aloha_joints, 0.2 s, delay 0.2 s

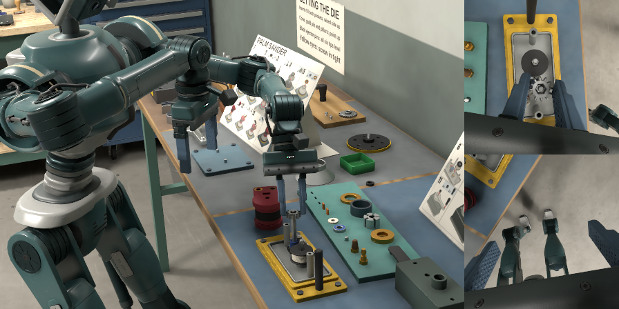R joints 106 41 -87 113 -74 97 -107, 392 -139 263, 0 0 -100, 0 -100 0, 110. L joints 77 14 -79 76 -101 66 -6, 555 -56 124, 19 -43 -88, -91 -41 0, 29. Torso joints 442. Base. Camera 1017 -1347 832, -38 84 -39, 92 39 -6
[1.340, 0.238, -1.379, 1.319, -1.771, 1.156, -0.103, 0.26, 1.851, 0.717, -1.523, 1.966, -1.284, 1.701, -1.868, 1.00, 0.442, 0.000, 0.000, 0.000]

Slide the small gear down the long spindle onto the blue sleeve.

[1.324, 0.237, -1.387, 1.312, -1.781, 1.140, -0.108, 0.00, 1.851, 0.716, -1.523, 1.965, -1.284, 1.701, -1.868, 1.00, 0.442, 0.000, 0.000, 0.000]
